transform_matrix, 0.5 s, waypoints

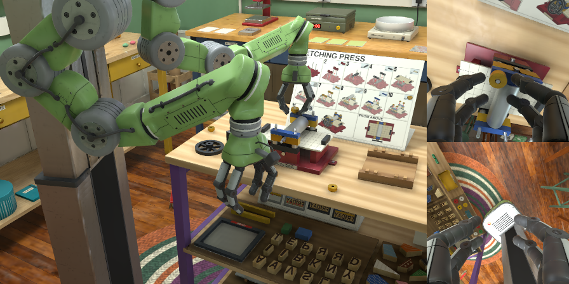R 342 -192 196, 0 0 -100, -65 -76 0, 48, tips 18 -32 146, 18 32 147, -18 32 146, -18 -32 147. L 395 458 135, -1 -12 -99, 100 -5 0, 37, tips 18 27 146, 18 -27 147, -18 -22 146, -18 22 146. Base. Camera 479 -991 715, -22 87 -43, 97 22 -4
right matrix: 0.758 -0.652 0.001 0.342 -0.652 -0.758 -0.002 -0.192 0.002 0.001 -1.000 0.196; gripper: 0.048; thumb: 0.018 -0.032 0.146; index: 0.018 0.032 0.147; middle: -0.018 0.032 0.146; ring: -0.018 -0.032 0.147
left matrix: 0.053 0.999 -0.011 0.395 0.991 -0.054 -0.120 0.458 -0.120 -0.005 -0.993 0.135; gripper: 0.037; thumb: 0.018 0.027 0.146; index: 0.018 -0.027 0.147; middle: -0.018 -0.022 0.146; ring: -0.018 0.022 0.146
base: 0.000 0.000 0.000

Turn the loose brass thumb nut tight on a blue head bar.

left matrix: -0.879 0.465 0.104 0.410 0.461 0.886 -0.058 0.467 -0.119 -0.003 -0.993 0.135; gripper: 0.035; thumb: 0.018 0.025 0.147; index: 0.018 -0.026 0.147; middle: -0.018 -0.025 0.146; ring: -0.018 0.025 0.147
